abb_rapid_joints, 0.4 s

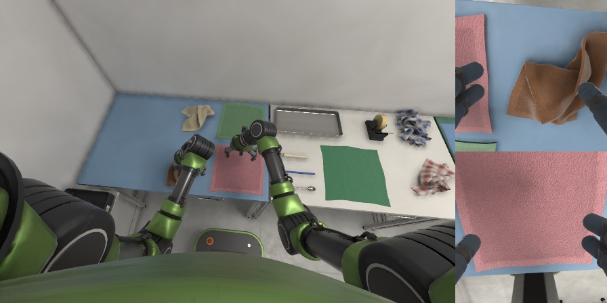R joints -19 8 91 37 -85 108, 494 -11 932, 2 -1 -100, 3 -100 1, 98, tips 0 -58 146, 12 56 146, -12 57 147. L joints -16 -7 108 -41 -108 -85, 402 201 932, 0 0 -100, 1 100 0, 90, tips 0 55 146, 12 -52 147, -12 -53 147. Torso joints 767. Base. Head 6 63. Camera 96 7 1753, 45 5 -89, 10 -99 0
T_ROB_R: MoveAbsJ [-18.9,7.9,90.5,37.3,-85.1,107.9], vmax, fine, tool0;
T_ROB_R: g_MoveTo 97.6;
T_ROB_R: Set_thumb [0.0,-58.3,145.9];
T_ROB_R: Set_index [11.5,56.2,146.3];
T_ROB_R: Set_middle [-11.5,56.7,146.5];
T_ROB_L: MoveAbsJ [-15.8,-7.3,107.5,-40.5,-107.8,-84.9], vmax, fine, tool0;
T_ROB_L: g_MoveTo 90.3;
T_ROB_L: Set_thumb [0.0,54.6,145.8];
T_ROB_L: Set_index [11.5,-52.5,147.0];
T_ROB_L: Set_middle [-11.5,-53.0,146.9];
Set_torso [767.4];
Set_base [0.0,0.0,0.0];
Set_head [5.8,63.0];

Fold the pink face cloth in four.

T_ROB_R: MoveAbsJ [-15.5,5.4,93.2,36.1,-91.4,88.9], vmax, fine, tool0;
T_ROB_R: g_MoveTo 63.4;
T_ROB_R: Set_thumb [0.0,-40.5,145.6];
T_ROB_R: Set_index [11.5,36.0,146.3];
T_ROB_R: Set_middle [-11.5,38.4,146.5];
T_ROB_L: MoveAbsJ [-15.6,-6.4,106.5,-40.7,-104.3,-89.2], vmax, fine, tool0;
T_ROB_L: g_MoveTo 57.8;
T_ROB_L: Set_thumb [0.0,37.8,145.8];
T_ROB_L: Set_index [11.5,-34.8,146.5];
T_ROB_L: Set_middle [-11.5,-35.3,146.8];
Set_base [0.0,-0.1,0.0];
Set_head [5.9,63.0];
